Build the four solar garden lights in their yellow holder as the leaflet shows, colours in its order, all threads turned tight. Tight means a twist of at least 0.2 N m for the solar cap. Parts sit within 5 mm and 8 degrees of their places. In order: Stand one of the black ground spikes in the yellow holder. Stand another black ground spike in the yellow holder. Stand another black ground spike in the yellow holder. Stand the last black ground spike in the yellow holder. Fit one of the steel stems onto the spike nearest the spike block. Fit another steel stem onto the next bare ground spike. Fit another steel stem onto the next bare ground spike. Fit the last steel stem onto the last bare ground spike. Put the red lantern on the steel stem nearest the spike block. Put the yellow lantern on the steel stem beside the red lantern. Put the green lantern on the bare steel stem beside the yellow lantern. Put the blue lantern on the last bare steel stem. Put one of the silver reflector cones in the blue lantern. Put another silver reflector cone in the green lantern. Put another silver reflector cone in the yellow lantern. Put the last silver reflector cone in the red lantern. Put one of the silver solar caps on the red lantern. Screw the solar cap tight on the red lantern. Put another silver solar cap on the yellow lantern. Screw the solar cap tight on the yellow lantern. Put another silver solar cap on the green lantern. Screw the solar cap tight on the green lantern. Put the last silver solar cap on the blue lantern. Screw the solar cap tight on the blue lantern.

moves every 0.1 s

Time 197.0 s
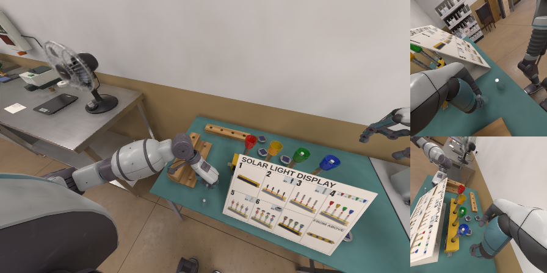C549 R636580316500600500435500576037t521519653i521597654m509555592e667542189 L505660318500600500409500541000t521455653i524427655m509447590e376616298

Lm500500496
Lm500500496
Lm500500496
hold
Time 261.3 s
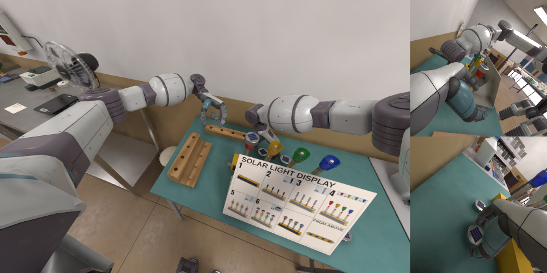C549 R588664369492599490582501443066t521516653i534602655m509602655e612548306 L512611374485544411401500516037t521481653i521403655m509445593e414572352

R500511500t500498500
R500504500e497499503
Re498497502
hold
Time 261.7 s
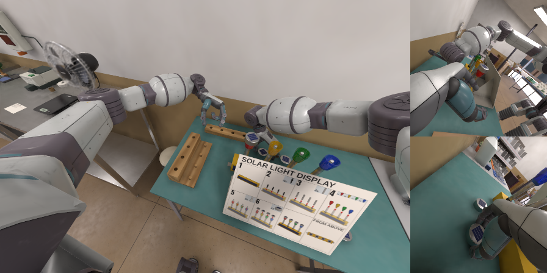C549 R588665369493599490582501443066t521515653i534602655m509602655e611549307 L512610374485544411401500516037t521481653i521403655m509445593e414572352

R500501500500500500500t500502500i500499500m500498500
Rt500505500i500495500m500495500
Rt500509500i500492500m500491500
Rt500511500i500489500m500490500
Rt500510500i500488500m500495500
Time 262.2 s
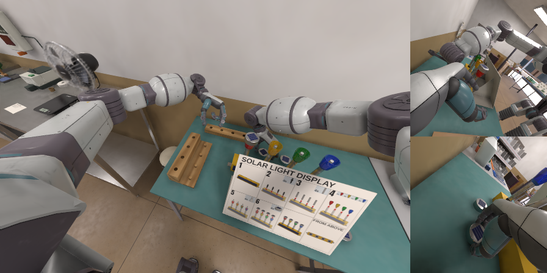C549 R588665369493599490582500443052t521522653i534597655m509593655e611549307 L512610374485544411401500516037t521481653i521403655m509445593e414572352

Rt500497500i500500499m500495500
Rt501504499i500496499m500497499
Rt502517497i499491498m499492497
Rt503530493i499485498m499488496
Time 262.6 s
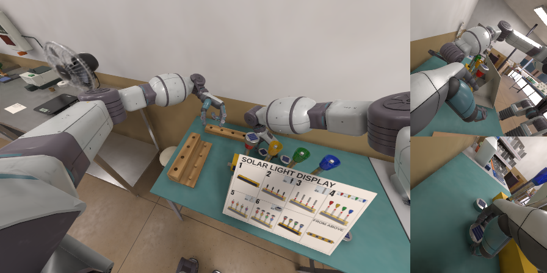C549 R588665369493599490582500443050t521523653i534595654m509590654e611549307 L512610374485544411401500516037t521481653i521403655m509445593e414572352

Rt503531493i498484498m499487496
R500497500500499500500t502531492i498482497m500486496
R500480500500493500500m500485496
R500460500500487500500
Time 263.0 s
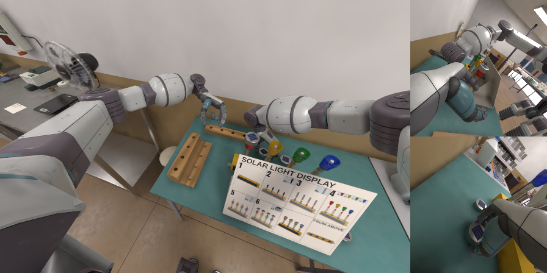C549 R588662369494599490585500447047t521525653i534595655m509590654e612547306 L512611374485544411401500516037t521481653i521403655m509445593e414572352

R499447499500481500500e514456492
R498446496500477500500e514453490
R498446495499476500500e515454486
R497445494499476500500e514456484 L502500500
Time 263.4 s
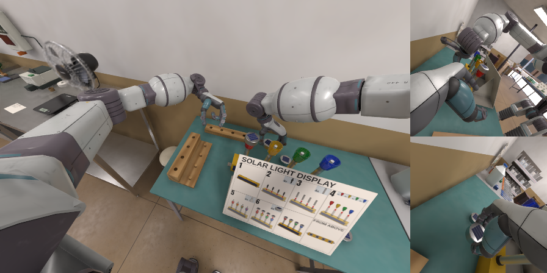C549 R588639368497599489597500476047t521525653i534595655m509590654e618527302 L512610374485544411401500516037t521481653i521403655m509445593e414572352

R496446492499476500500e514455481 L516499497500501500500
R494448489499476500500e515458478 L531499492
R494448485500477501500e516459474 L544498489500502500500
R493449482500477501500e516460471 L550497488500502500500
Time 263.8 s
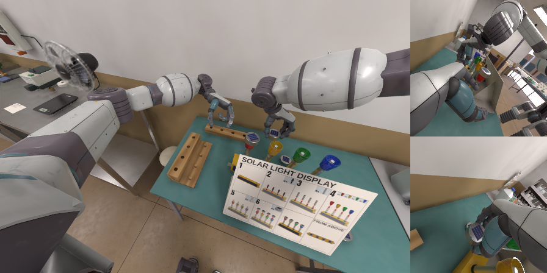C549 R585616363502599489599500512047t521525653i534595655m509590654e625509292 L523610371484544411402500518037t521481653i521403655m509445593e422572354

R490453477499476500500e515462470 L553497486500502500500
R487457471499476500500 L553498486
R485465466500476500500 L552498486500502500500e541502504
R486474463500478500500 L552496487e543499503
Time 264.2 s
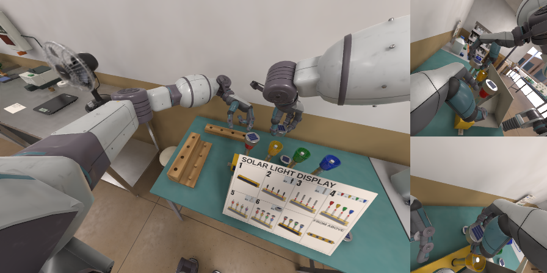C549 R580598351507599490588499547047t521525653i534595655m509590654e632494278 L546609365481543412402500521037t521481653i521403655m509445593e440574356

R488490466499482501500 L553496485501501500500e544499501
R490504474499486501500 L552499484500502500500e544502499
R494509486499492501500 L549500485e543501498
R497510495499497501500 L544502485500501500500e538507495
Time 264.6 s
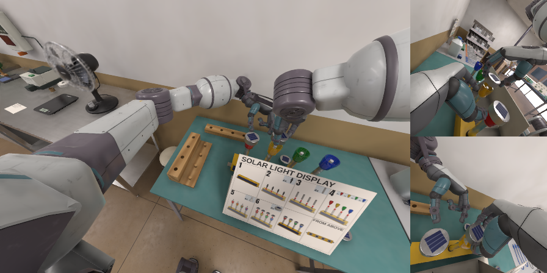C548 R576597340509599491576499565047t521525653i534595655m509590654e637492271 L567608359478543412403500524037t521481653i521403655m509445593e459574357

R499505500 L534500485e528511493
L523504485
R499499500500500500500 L511502491501500500500
hold
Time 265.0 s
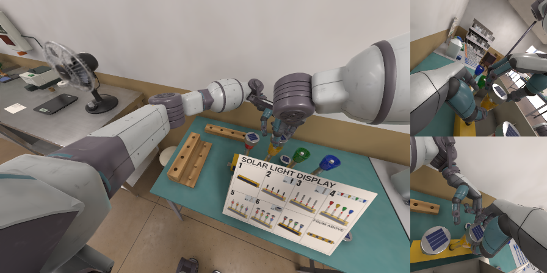C549 R576598340508599491576499565047t521525653i534595655m509590654e637493271 L579608353477544413403499525037t521481653i521403655m509445593e468577354

hold
hold
hold
hold
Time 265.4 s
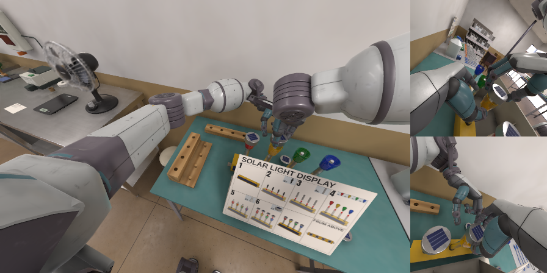C549 R576598340508599491576500565047t521525653i534595655m509590654e637493271 L578608353477544413403499525037t521481653i521403655m509445593e468577354

L499504491
L498508483t500499500i500501500
L496511479
L496510480
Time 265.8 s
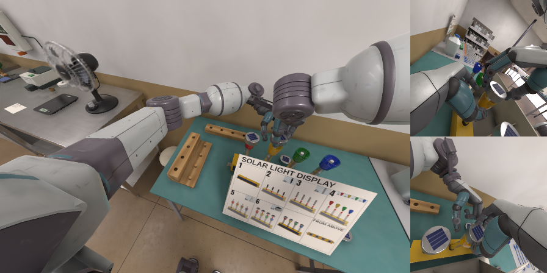C549 R576598340508599491576500565047t521525653i534595655m509590654e637493271 L578611347477544413403499525036t521480653i521404655m509445593e464580354

L496510481
L496509482e488507499
L497505489e491503500
Le497501500
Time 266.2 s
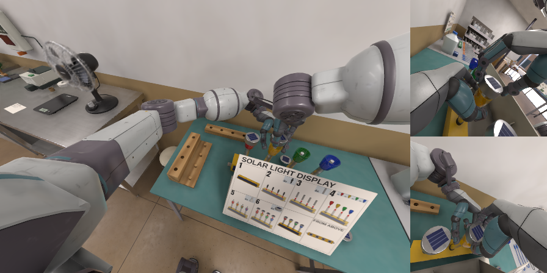C549 R575598340508599491576500565047t521525653i534595655m509590654e637493271 L576615340477544413403499525035t521480653i521404655m509445593e460583353

hold
L500501500t500498500i500502500
Lt500495500i500505500
Lt500491500i501508500
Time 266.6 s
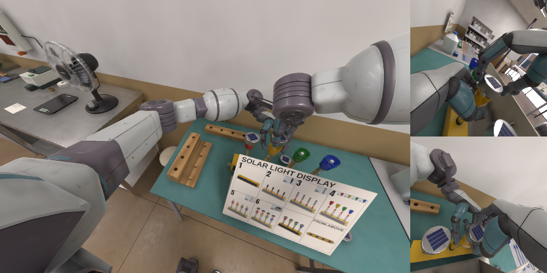C549 R575598340508599491576500565047t521525653i534595655m509590654e637493271 L576615340477544413403499525033t521479653i521406655m509445593e460583353

Lt500489500i501510500
Lt500489500i501511500
Lt500501500i500502500
Lt501490497i502511497m500500498
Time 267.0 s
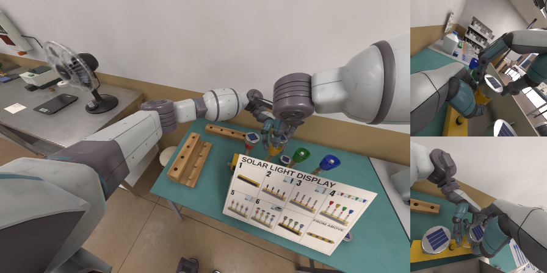C549 R576598340508599491576500565047t521525653i534595655m509590654e637493271 L576615340477544413403499525023t521472654i522412655m509445593e460583353

Lt502478494i503522494m500501496
Lt503468490i505529491
Lm500500496
Lt503468490i505530490m500500496
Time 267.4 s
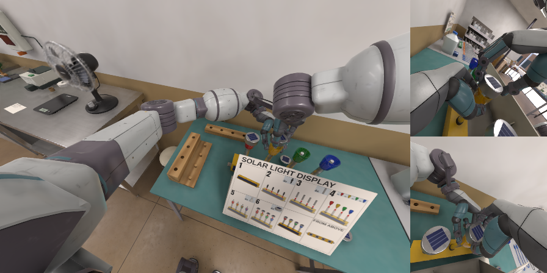C549 R575598340508599491576500565047t521525653i534595655m509590654e637493271 L576615340477544413403499525020t521470653i523414654m509446589e460583353

Lm500500496
Lm500500496
R501500499 Lm500500496
R503499496501500500500
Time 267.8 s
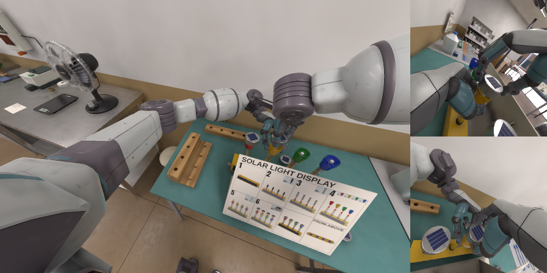C549 R576598340508599491576500565047t521525653i534595655m509590654e637493271 L576615340477544413403499525020t521470653i522414654m509446583e460583353

R504498493 Lm500500496
R503498494
R502500498
Lt504469491m500498499
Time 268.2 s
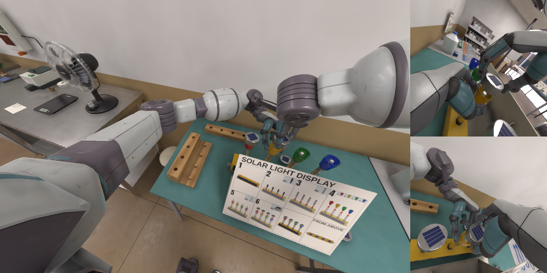C548 R577598338508599492576499565047t521525653i534595655m509590654e638493269 L576615340477544413403499525020t521470653i522414654m509446580e459583353

hold
hold
hold
hold
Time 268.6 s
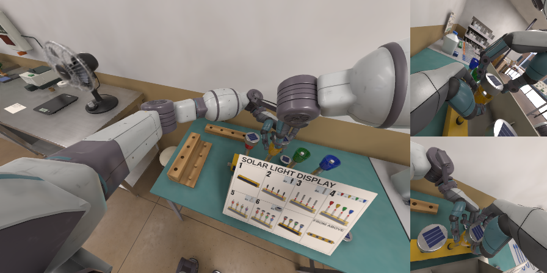C549 R577598338508599492576499565047t521525653i534595655m509590654e639493269 L576615340477544413403499525021t521470653i522414654m509444579e460583353

hold
hold
R498507500
R496513499501500501500
R497511499 L500500500
